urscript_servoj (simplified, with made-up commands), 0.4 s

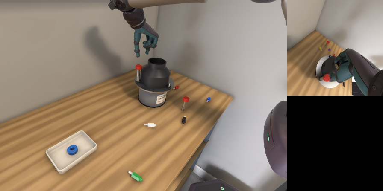R joints -19 52 -19 52 -21 89 109, 662 -1 242, 1 -2 -100, -18 -98 2, 23, tips 15 20 124, 15 73 125, 7 43 74, -10 41 66, -21 39 60. Torso joints 709. Base. Camera 311 545 483, 42 -70 -58, -82 -56 8
servoj([-0.3386, 0.9083, -0.3357, 0.9038, -0.3744, 1.5465, 1.9095])
rq_move(194)
set_thumb([0.015, 0.020, 0.124])
set_index([0.015, 0.073, 0.125])
set_middle([0.007, 0.043, 0.074])
set_ring([-0.010, 0.041, 0.066])
set_little([-0.021, 0.039, 0.060])
set_torso([0.709])
set_base([0.000, 0.000, 0.0000])

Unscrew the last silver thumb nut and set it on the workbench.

servoj([-0.3447, 1.0476, -0.3381, 0.7244, -0.2742, 1.7459, 2.1130])
rq_move(195)
set_middle([0.007, 0.044, 0.074])
set_base([0.000, 0.000, -0.0001])
